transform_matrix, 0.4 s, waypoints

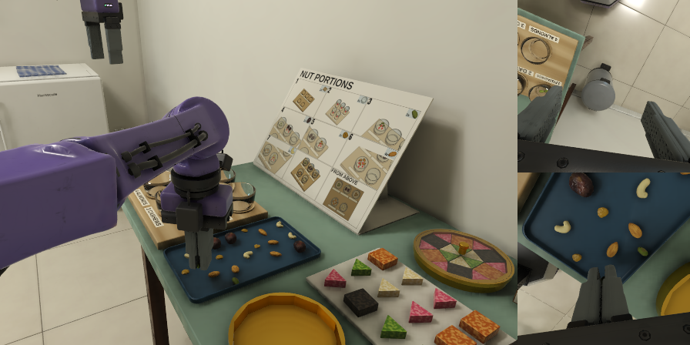R 403 -379 52, 1 0 -100, 61 -80 0, 6. L 491 108 303, 0 0 -100, 0 100 0, 94. Base. Camera 138 -781 413, 63 66 -41, 73 -68 3
right matrix: 0.796 0.605 0.005 0.403 0.605 -0.796 0.000 -0.379 0.004 0.003 -1.000 0.052; gripper: 0.006
left matrix: -1.000 0.000 0.000 0.491 0.000 1.000 0.001 0.108 0.000 0.001 -1.000 0.303; gripper: 0.094
base: 0.000 0.000 0.000

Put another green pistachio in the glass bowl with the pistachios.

right matrix: 0.343 0.939 0.003 0.463 0.939 -0.343 -0.002 -0.297 -0.001 0.003 -1.000 0.082; gripper: 0.007
left matrix: -1.000 0.000 0.000 0.492 0.000 1.000 0.000 0.109 0.000 0.000 -1.000 0.303
